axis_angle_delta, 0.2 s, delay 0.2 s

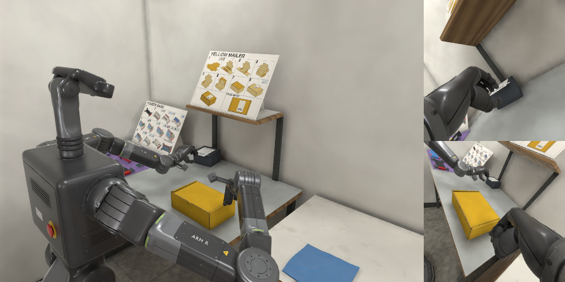R 443 -175 135, -1 33 -95, 75 63 21, 0, tips 21 44 81, 17 48 124, 6 44 74, -10 40 67, -22 39 60. L 724 301 87, 77 15 -62, -61 -11 -79, 22, tips 15 -28 125, 21 -65 126, 4 -65 125, -12 -66 121, -27 -68 109. Base. Camera -276 -806 720, 67 66 -34, 70 -72 0

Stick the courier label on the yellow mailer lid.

right position: 0.0 0.0 0.0; thumb: 0.1 -0.1 0.1; index: 0.0 0.0 0.0; middle: 0.0 0.0 0.0; ring: 0.0 0.0 0.0; little: 0.0 0.0 0.0
left position: 1.8 1.7 -0.5; rotation: 0.11 -0.98 0.18 3.1; gripper: 2.1; thumb: 0.0 0.0 0.0; middle: 0.0 0.0 0.0; ring: 0.0 0.0 0.0; little: 0.0 -0.1 0.0
base: 0.0 0.0 0.0
